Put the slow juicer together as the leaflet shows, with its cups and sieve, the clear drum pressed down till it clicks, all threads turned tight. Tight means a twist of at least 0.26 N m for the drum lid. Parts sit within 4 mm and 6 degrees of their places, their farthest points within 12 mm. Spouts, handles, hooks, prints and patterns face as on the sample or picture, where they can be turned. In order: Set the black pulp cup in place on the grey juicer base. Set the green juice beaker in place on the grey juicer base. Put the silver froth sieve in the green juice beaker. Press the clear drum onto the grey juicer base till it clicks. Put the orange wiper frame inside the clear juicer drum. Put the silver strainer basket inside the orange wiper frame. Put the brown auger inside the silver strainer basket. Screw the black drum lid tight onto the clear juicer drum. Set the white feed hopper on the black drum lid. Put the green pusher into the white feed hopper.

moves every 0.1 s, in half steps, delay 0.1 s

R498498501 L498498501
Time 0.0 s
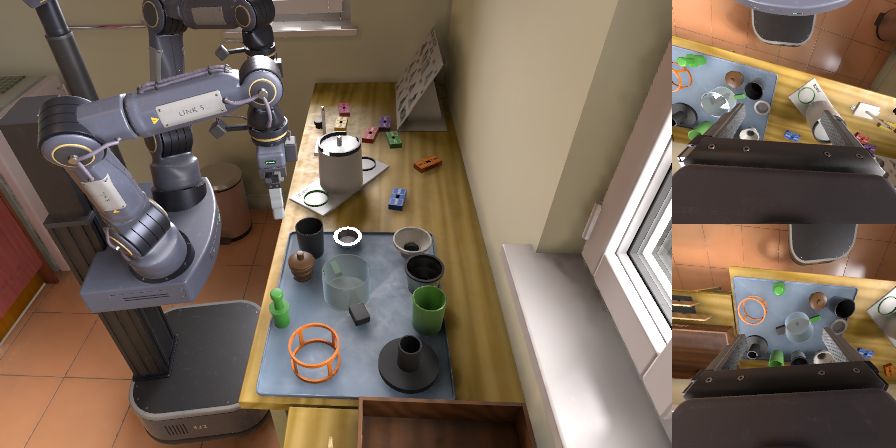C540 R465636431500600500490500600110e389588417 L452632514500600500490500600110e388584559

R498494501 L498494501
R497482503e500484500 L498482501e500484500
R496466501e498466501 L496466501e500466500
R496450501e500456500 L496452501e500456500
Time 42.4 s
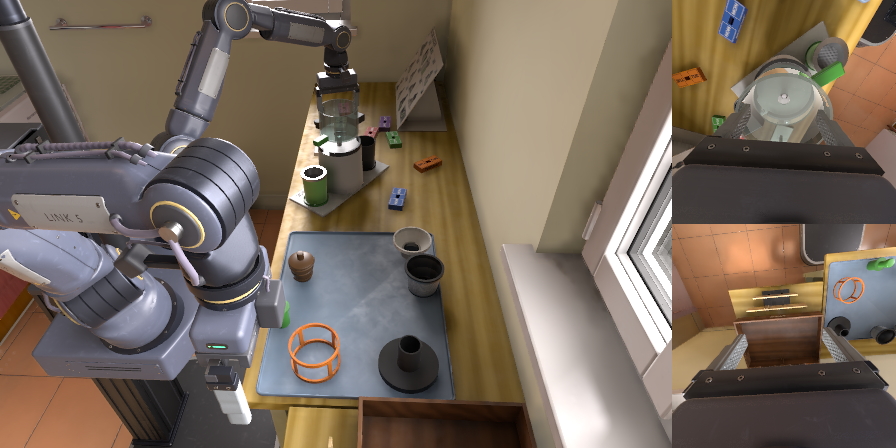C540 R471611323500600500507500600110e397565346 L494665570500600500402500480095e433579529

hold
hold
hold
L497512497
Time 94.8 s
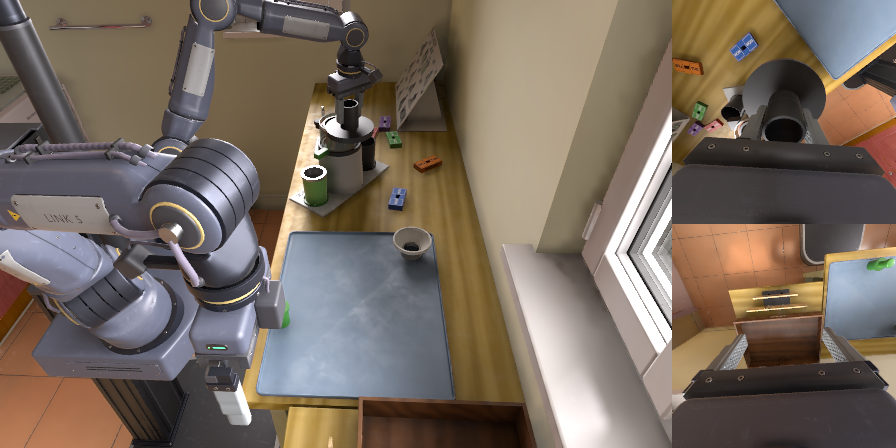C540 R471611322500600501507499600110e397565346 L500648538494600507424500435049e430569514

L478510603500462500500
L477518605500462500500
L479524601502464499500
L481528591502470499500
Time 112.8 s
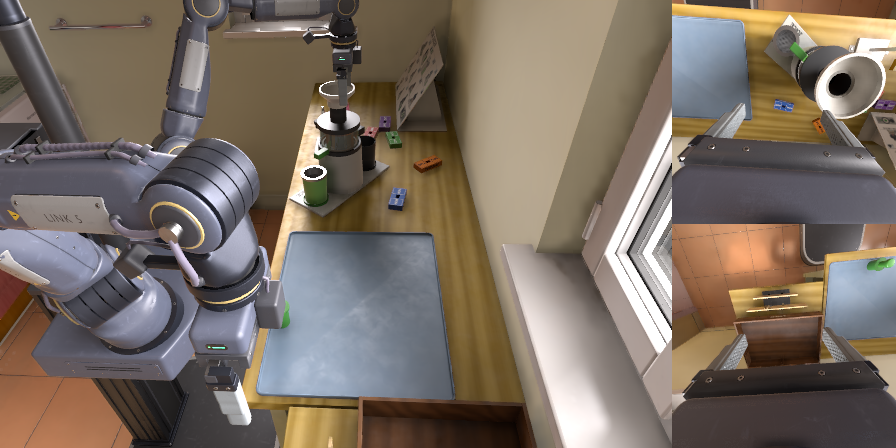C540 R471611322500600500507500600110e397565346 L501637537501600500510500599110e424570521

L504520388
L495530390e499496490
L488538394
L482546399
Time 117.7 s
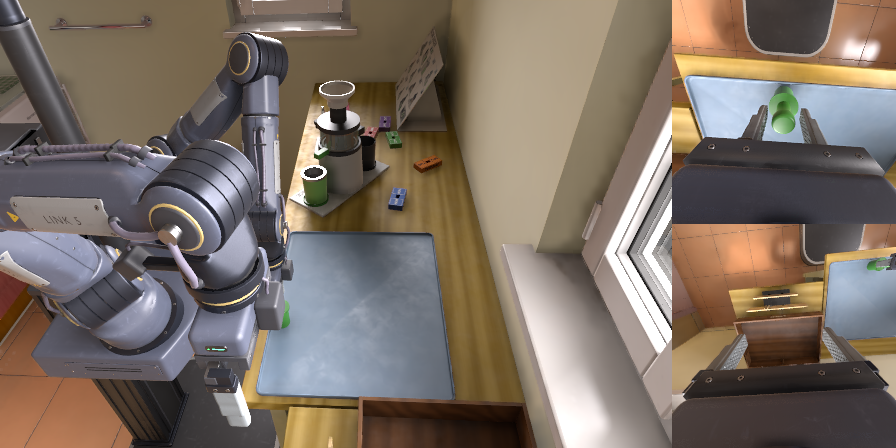C540 R471611322500600501507499600110e397565346 L456707426500600500509500600038e458582468

L497500503500500500462
hold
L501490507
L509472519
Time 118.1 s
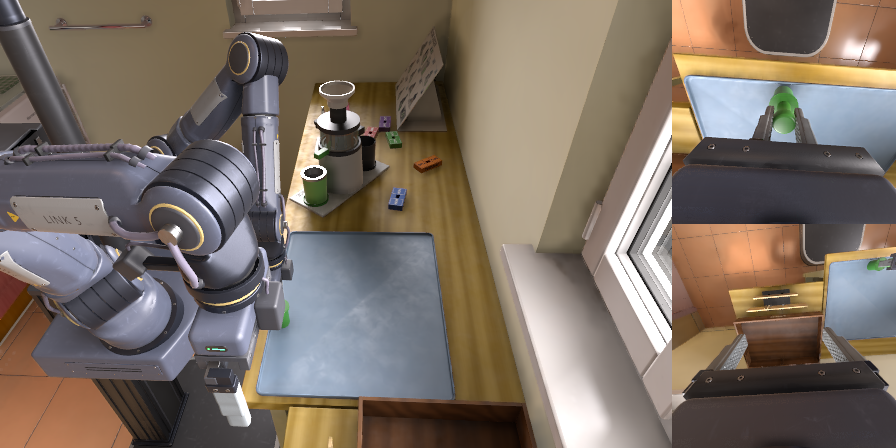C540 R471612322500600501507499600110e397565346 L456707427500600500509500600028e458582469

L521458537
L535452559
L546454577
L549454587
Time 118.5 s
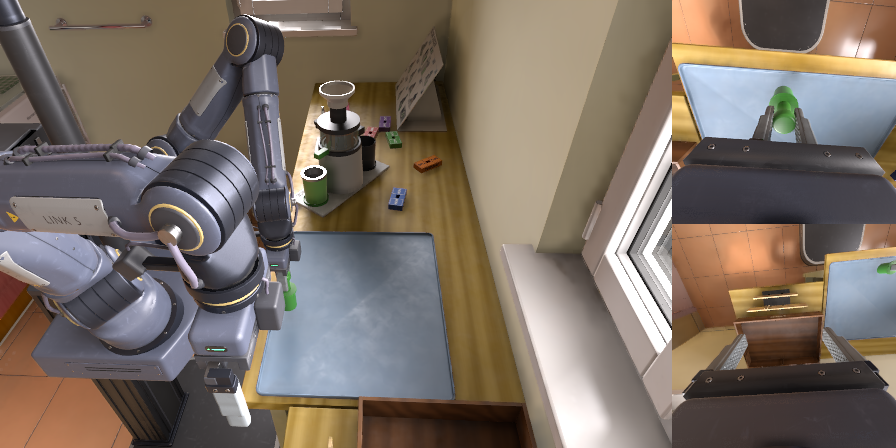C540 R471611322500600501507499600110e397565346 L463698437500600500509500600028e454577485

L550454592
L550452592
L549452590500498500500
L550452592
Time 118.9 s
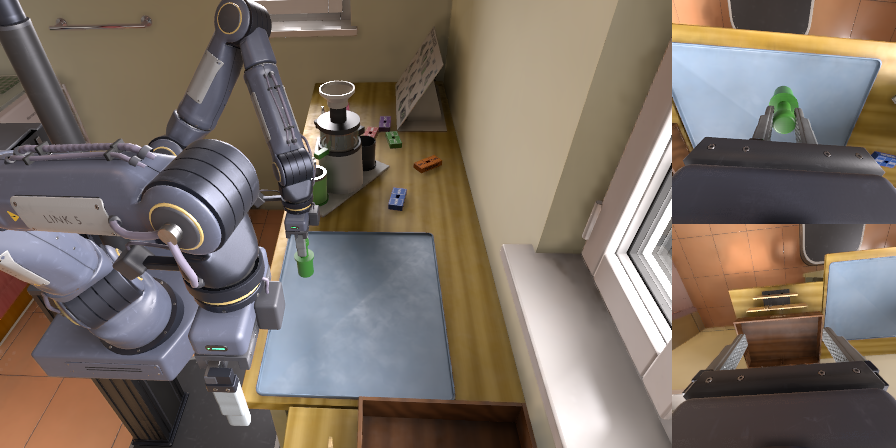C540 R471611322500600501507499600110e397565346 L474688456500600500508500600028e445573503

L549452590
L545450588502500499500
L544446591
L543446590
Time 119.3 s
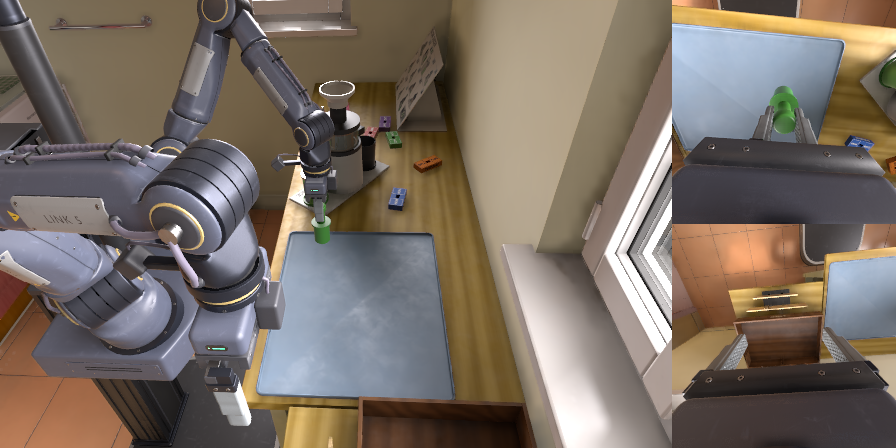C540 R471611322500600501507499600110e397565346 L484678475500600500508500600028e434571512

L542444588
L539440588
L535438589
L532434589e476498518
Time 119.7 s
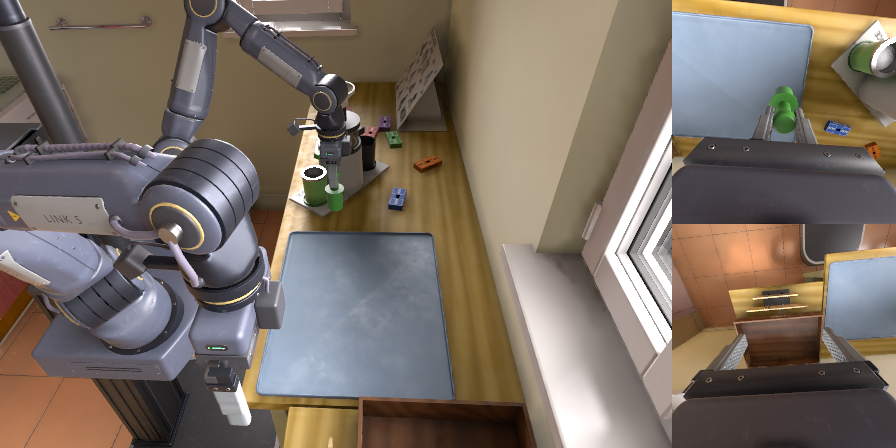C540 R471611322500600501507499600110e397565346 L492665493500600500508500600028e427569516

L529432586500498500500
L525428584
L521428582
L517424583
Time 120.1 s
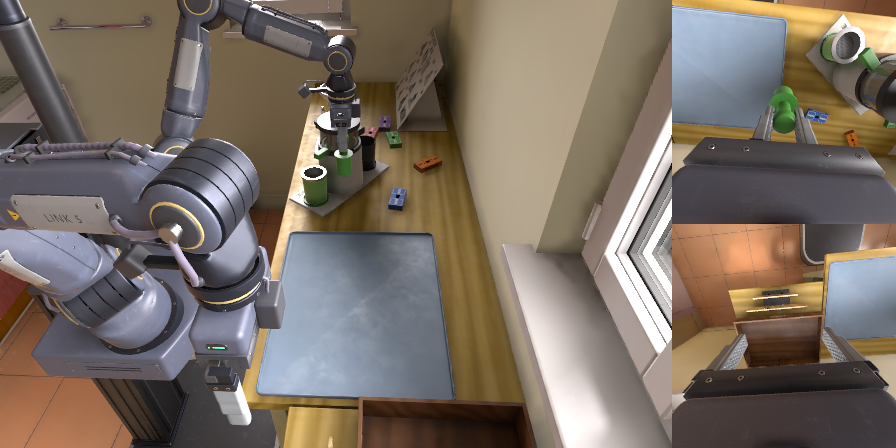C540 R471611322500600501507500600110e397565346 L498651511500600499507501600028e423569519

L513424582
L508422583
L505422583
L501420584
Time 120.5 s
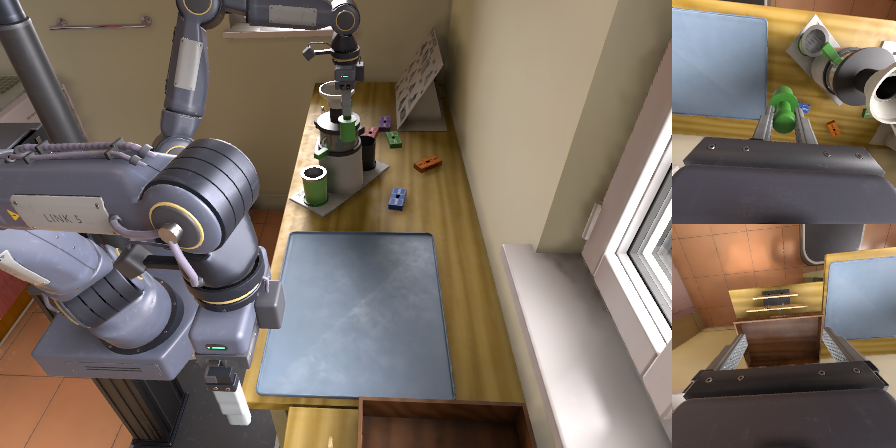C540 R471611322500600500507500600110e397565346 L501635528500600499507501600028e423569520

L497424585
L494432587502498499500
L487440596
L482456598
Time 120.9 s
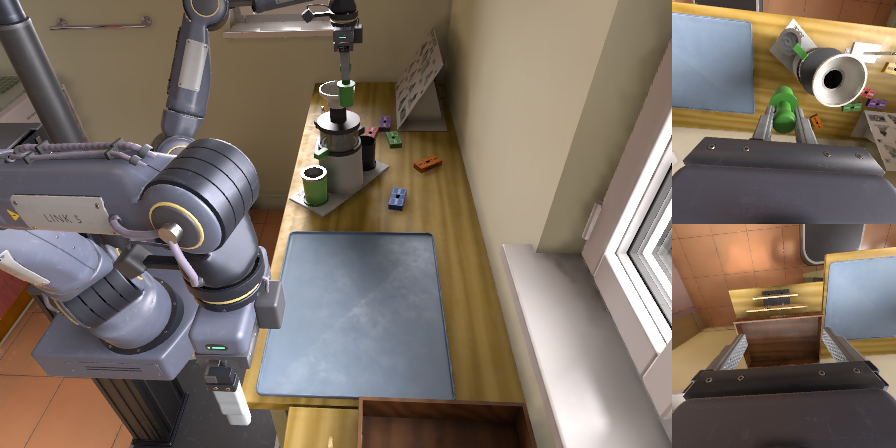C540 R471611322500600500507500600110e397565346 L500620547501600500506500600028e425572522

L476474603
L473498597501498502500
L476514576
L481522548
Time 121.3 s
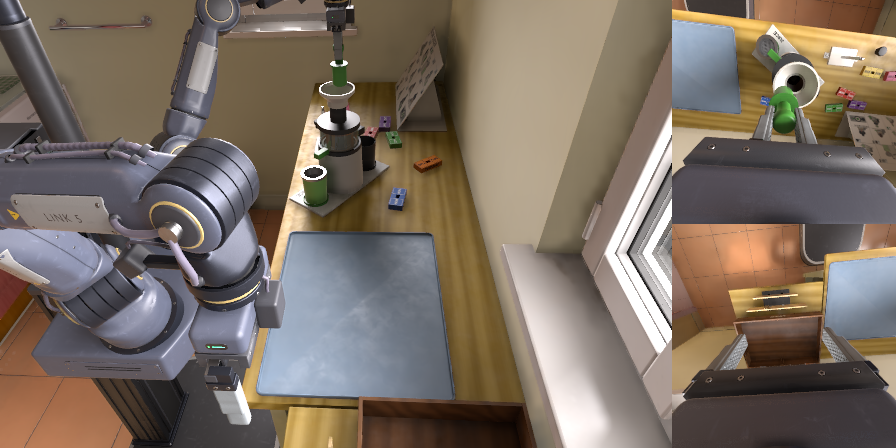C540 R471611323500600500507500600110e397565346 L495619566500600500505500600028e429576528

L487520525
L494510508
hold
hold
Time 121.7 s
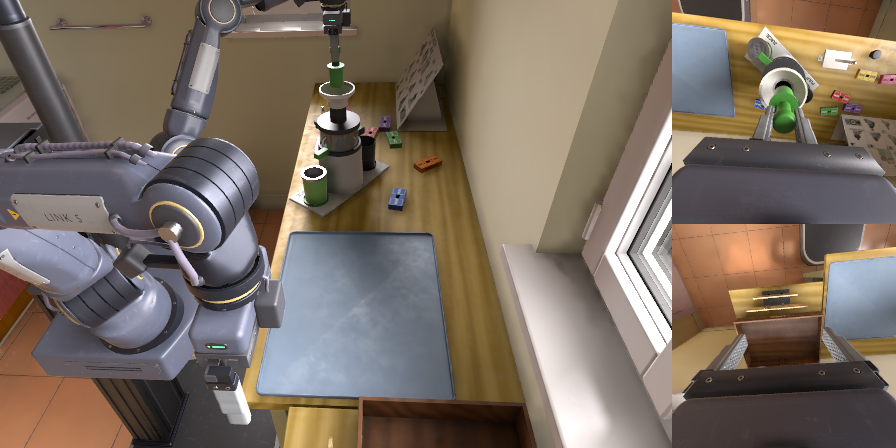C540 R471611322500600500507500600110e397565346 L494621570500600500505500600028e428577529

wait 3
L497498497
hold
hold
L496498498
hold
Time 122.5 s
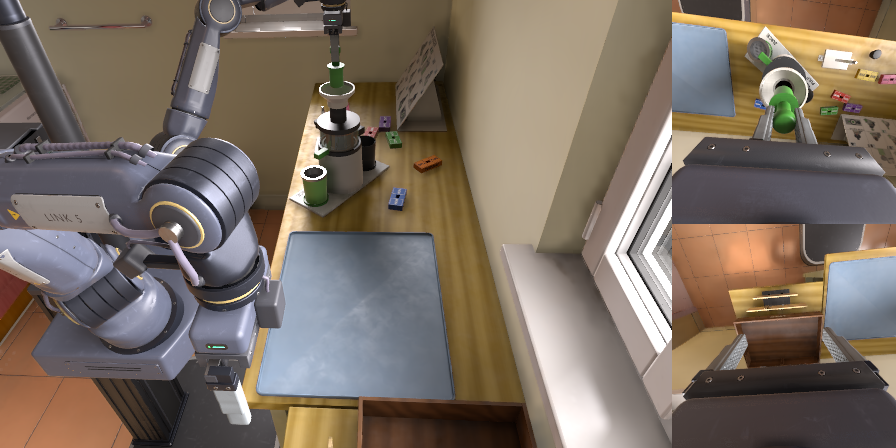C540 R471611322500600500507500600110e397565346 L494621569500600500505500600028e428576528

L497502500
L497516500
L494532500
L494540500
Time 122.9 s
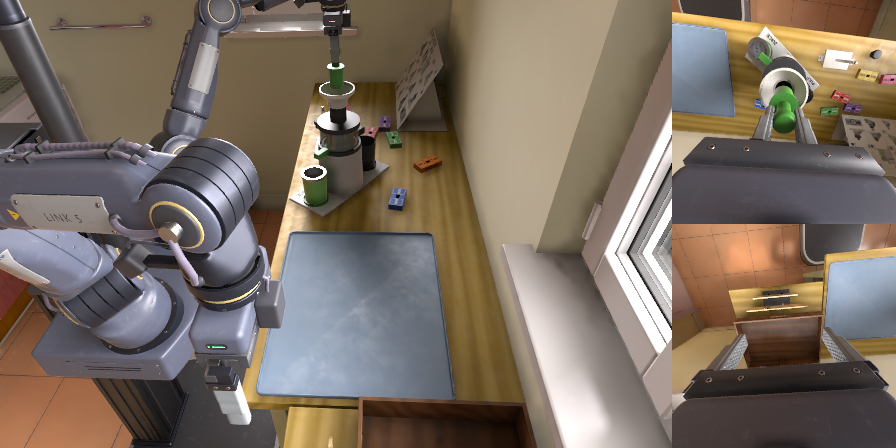C540 R471611322500600500507500600110e397565346 L494624569500600500505500600028e427576528

L497538500e491504508
L498532501
L497528500
L499524498
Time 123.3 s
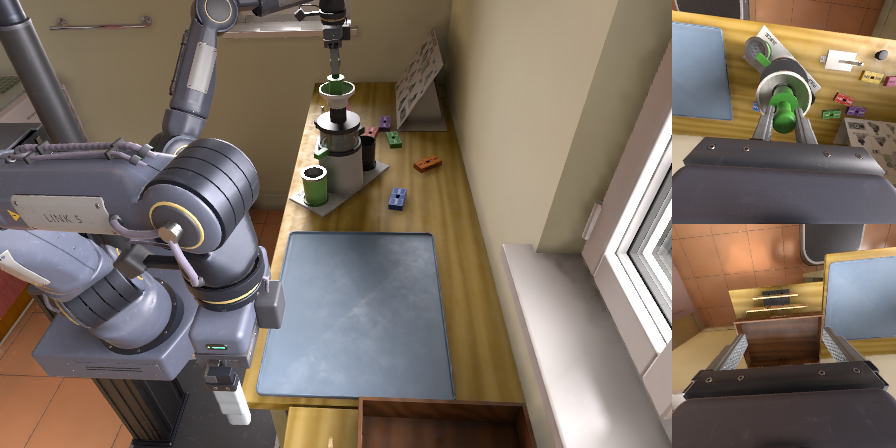C540 R471611322500600500507500600110e397565346 L493632570500600500505500600028e426576530

L499524498
L496532498
L496538498
L497536500
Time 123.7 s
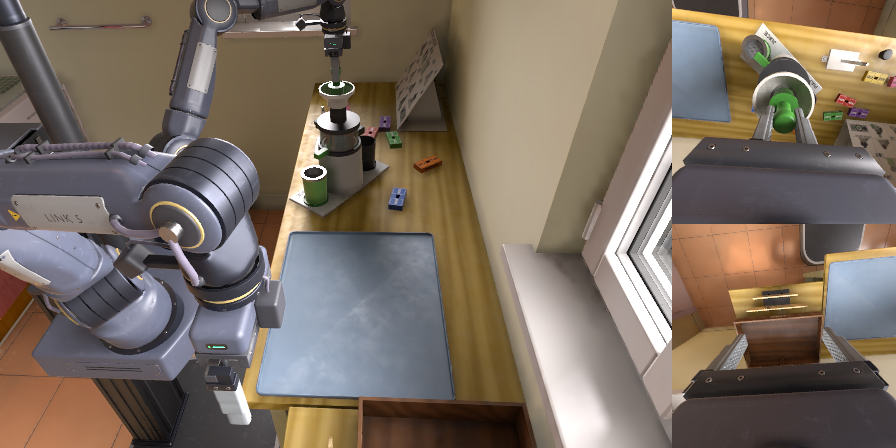C540 R471611322500600500507500600110e397565346 L493638569500600500505499600028e425576530

L497530500
L497526500
L496520498
hold
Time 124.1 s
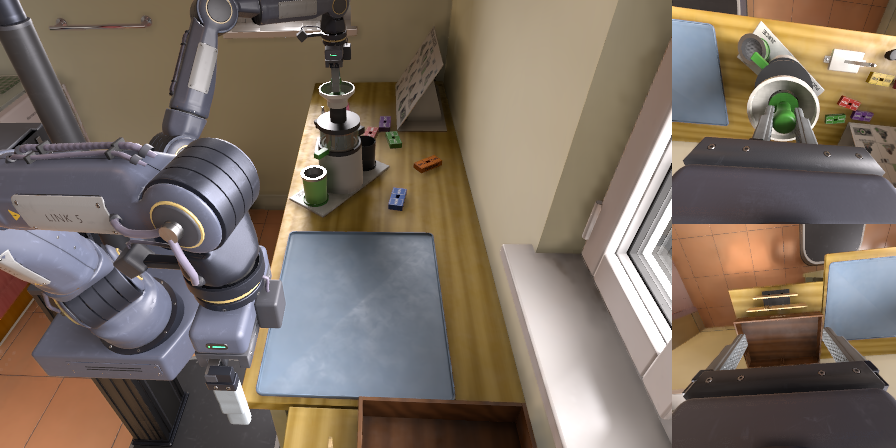C540 R471611322500600500507500600110e397565346 L493645570500600500505500600028e425577531

hold
L497502500498500501524
hold
hold
L499500498
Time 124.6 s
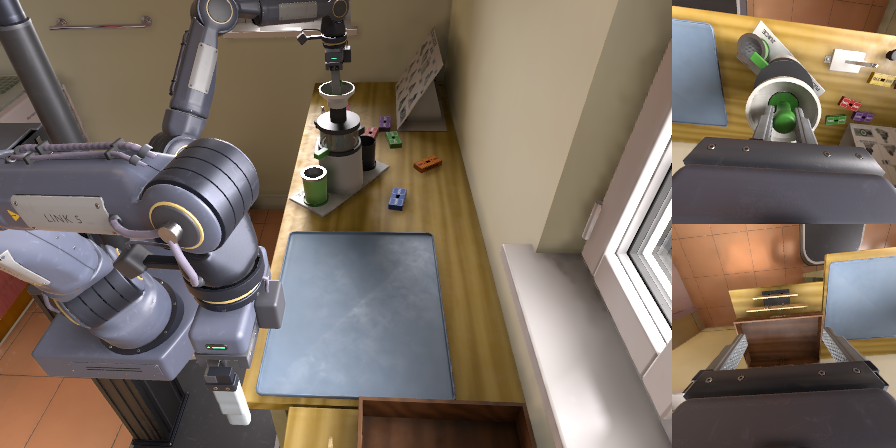C540 R471611322500600500507500600110e397565346 L493646569500600500505500600041e426577531

hold
hold
L497492500
L497472500
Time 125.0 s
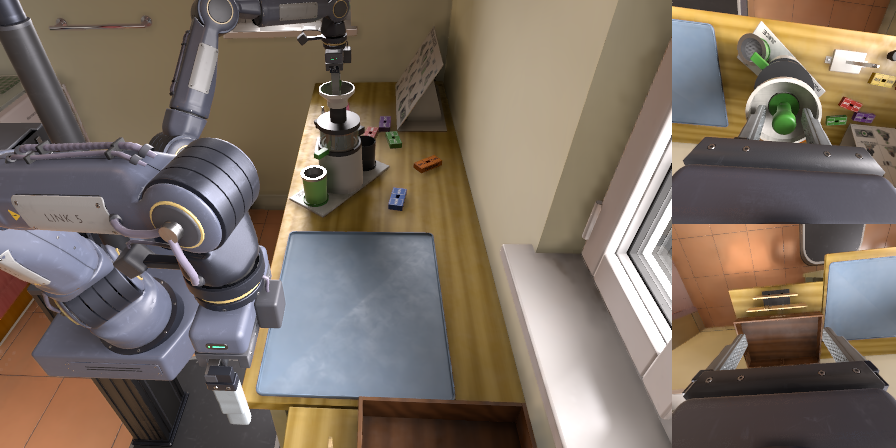C540 R471611322500600500507500600110e397565346 L493645569500600500505500600052e426577531

L496448498
L489436491
L479438481
L460460466
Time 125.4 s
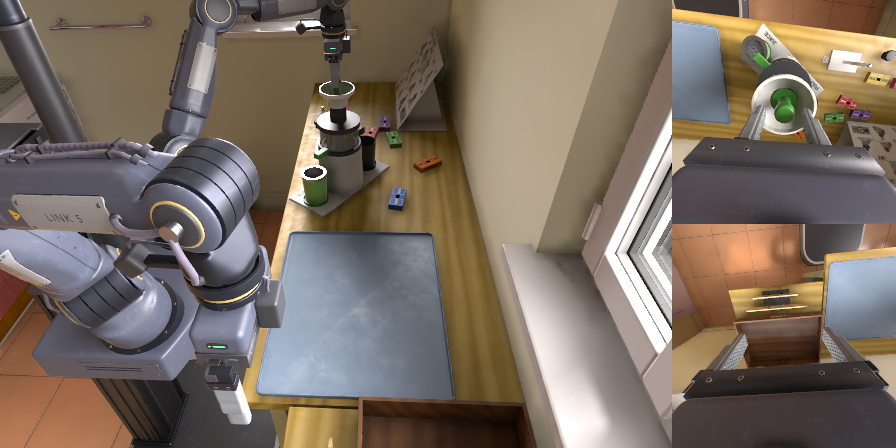C540 R471611322500600500507500600110e397565346 L492635568500600500505500600052e424575528

L443478449
L428490435
L421494431
L420496429
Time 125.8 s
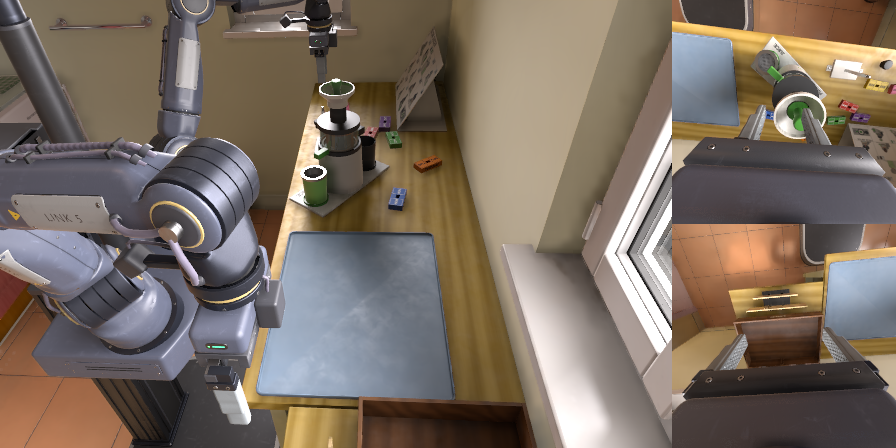C540 R471611322500600500507500600110e397565346 L480631557500600500505500600052e409566518

L425496435
L444496451
L461496467
L481498484
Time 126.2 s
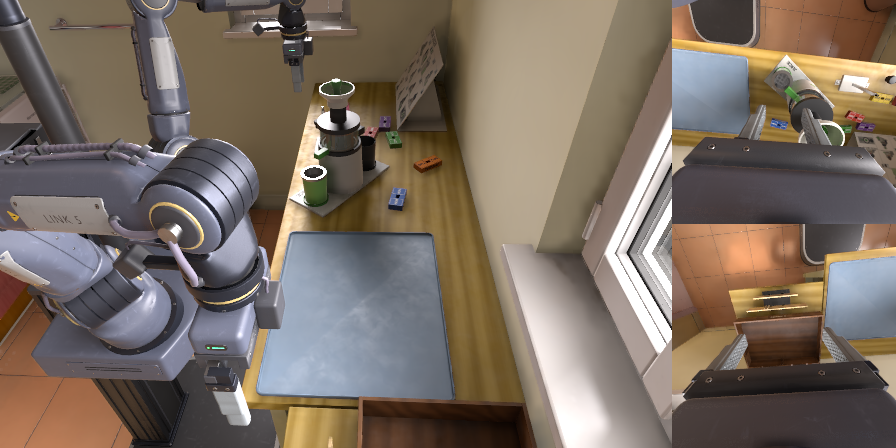C540 R471611322500600500507500600110e397565346 L467630545500600500505500600052e398561508

hold
L497500500
hold
hold
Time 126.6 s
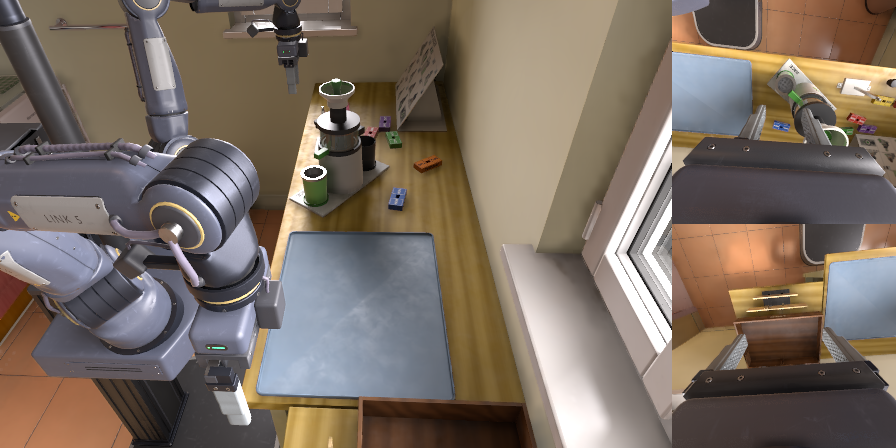C540 R471611322500600500507500600110e397565346 L465630544500600500505500600052e397561508

hold
hold
hold
hold
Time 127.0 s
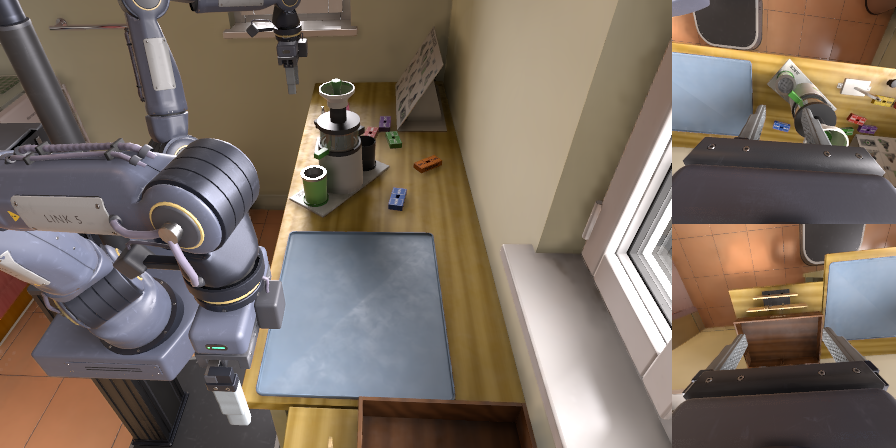C540 R471611322500600500507500600110e397565346 L465630544500600500505500600052e397561508

hold
